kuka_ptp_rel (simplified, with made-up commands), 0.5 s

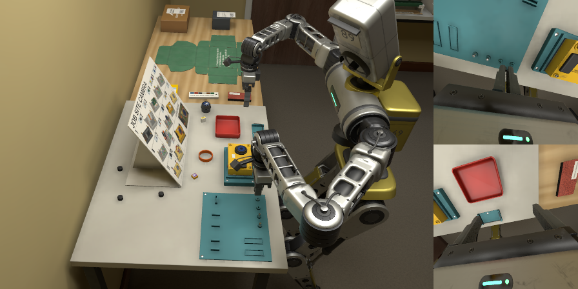R joints 96 68 -92 123 -86 92 -126, 362 -270 125, 1 0 -100, 1 -100 0, 110. L joints 83 55 -88 129 85 -89 78, 334 184 74, 0 0 -100, 7 -100 1, 5. Torso joints 377. Base. Camera 476 947 942, 0 -75 -67, -100 -3 4

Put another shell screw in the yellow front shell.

R: PTP_REL {A1 0.05, A2 0.03, A3 0.03, A4 0.10, A5 0.03, A6 0.05, A7 0.07}
L: PTP_REL {A1 2.61, A2 -21.05, A3 2.35, A4 -19.26, A5 2.78, A6 -3.70, A7 11.74}
L: GRIP(0.0)
